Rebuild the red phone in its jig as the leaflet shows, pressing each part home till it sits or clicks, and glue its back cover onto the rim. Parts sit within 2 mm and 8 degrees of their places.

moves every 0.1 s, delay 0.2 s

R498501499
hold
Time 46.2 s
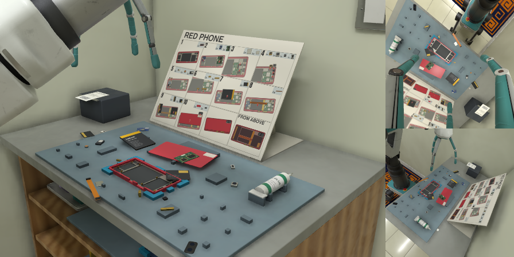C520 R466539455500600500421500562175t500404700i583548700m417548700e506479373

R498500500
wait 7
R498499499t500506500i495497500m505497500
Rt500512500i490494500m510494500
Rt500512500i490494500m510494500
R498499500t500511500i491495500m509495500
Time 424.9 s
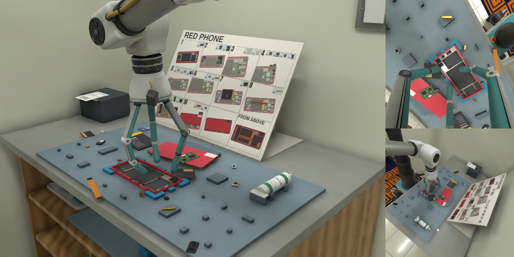C520 R484593440506600500406505533057t500465700i530518699m470517700e515482364

R497501495500480498500
R498501495499481498500
R498501495499481498500
R498501496499481497500
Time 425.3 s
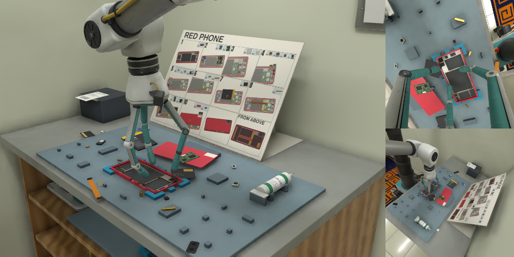C520 R484593439508600502401508511057t500465700i530518699m470517700e516481364

R497501496499481497500
R497501495498481497500e501494504
R497501497499484498500e501494504
R498501497499488499500
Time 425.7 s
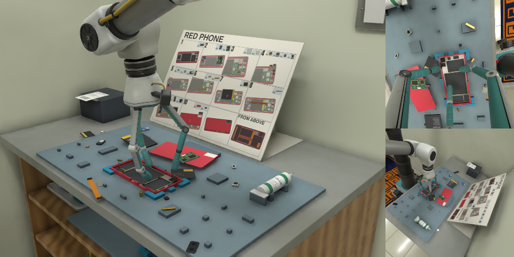C520 R484593437511599503401511489057t500465700i530518699m470517700e516480364

R498501498499493499500
hold
hold
hold
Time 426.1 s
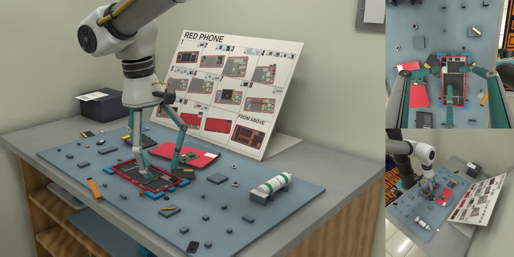C520 R484593437512599503404512476057t500465700i530518699m470517700e516479364

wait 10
R502503499500500501500
R506505498500500503500
R507507497
R505508497500499503500
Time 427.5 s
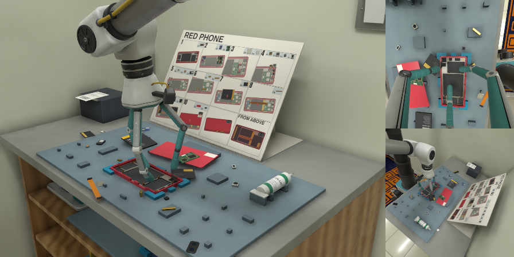C520 R484593437512599503404512475057t500465700i530518699m470517700e516479365

R501508498
R500508499
R499508500
R498509500
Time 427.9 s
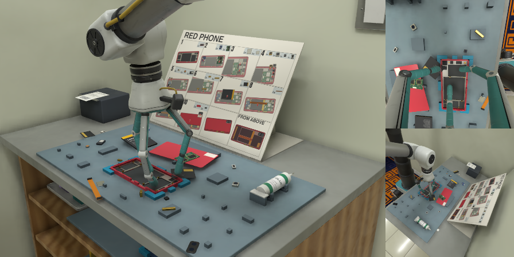C520 R486596436508600502404509475057t500465700i530518699m470517700e516479363

R498511500t500499500
R498512499
R498512499499500501500i500499501
hold
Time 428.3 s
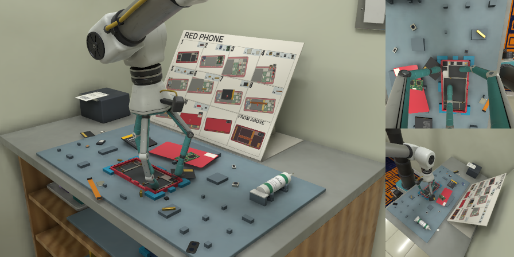C520 R486597436510599503404510475057t500466699i530518699m470517700e516479363

R499512500i500499501
R500512500
R501512501t500499502m499501501
R501512501m498501501
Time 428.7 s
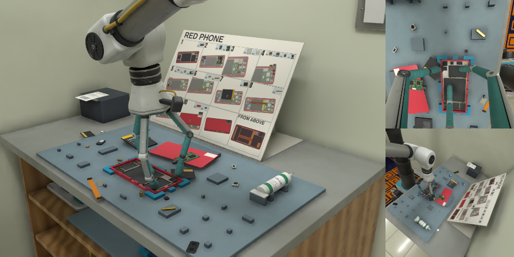C520 R486597436510599502404510475057t500465699i531518699m470517699e516480364

R501512501t500498502i500499501
Rt500497502
R500512501t500496502i500499501
Rt500495502m497499501
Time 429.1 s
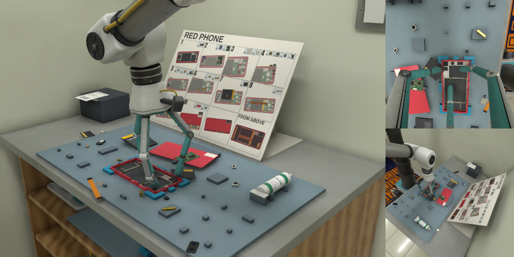C520 R486597436510599502404510476056t500467699i531518699m471519699e516480364

Rt500494502i500498501
Rm497499501
Rt500493502m497499501
hold
